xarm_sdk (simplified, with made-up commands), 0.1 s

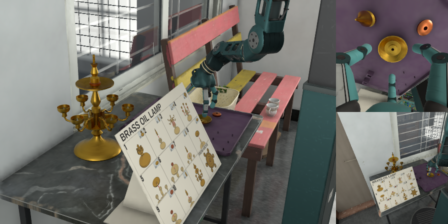R 371 -131 69, -1 2 -100, -98 -19 0, 98, tips 0 -57 152, 49 29 153, -50 29 152. Base. Camera -355 1245 718, 49 -77 -40, -84 -55 3
arm.set_servo_cartesian([371.4, -131.4, 68.9, 179.8, 1.0, -79.2])
arm.set_gripper_position(562)
arm.move_thumb(0.0, -57.0, 152.2)
arm.move_index(49.5, 28.6, 152.6)
arm.move_middle(-49.5, 28.6, 152.4)
base.move(0.0, 0.0, 0.0)

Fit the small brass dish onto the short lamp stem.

arm.set_servo_cartesian([371.3, -134.0, 67.6, 179.7, 0.1, -79.6])
arm.move_thumb(0.0, -56.4, 152.1)
arm.move_index(49.8, 28.7, 152.6)
